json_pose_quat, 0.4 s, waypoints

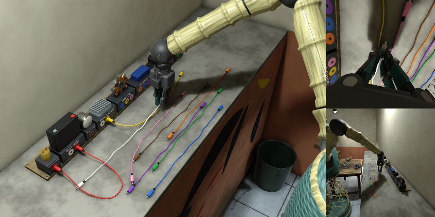R 725 -402 1065, 1 0 -100, -97 22 -1, 10. Base. Camera 289 648 2053, 28 -68 -67, -92 -38 0
{"arm": {"position": [0.725, -0.402, 1.065], "rotation": [0.002, -0.623, 0.782, -0.004], "gripper": 0.010}, "base": [0.000, 0.000, 0.000]}

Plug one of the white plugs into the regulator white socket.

{"arm": {"position": [0.700, -0.535, 1.092], "rotation": [0.000, -0.772, 0.636, -0.001], "gripper": 0.000}}
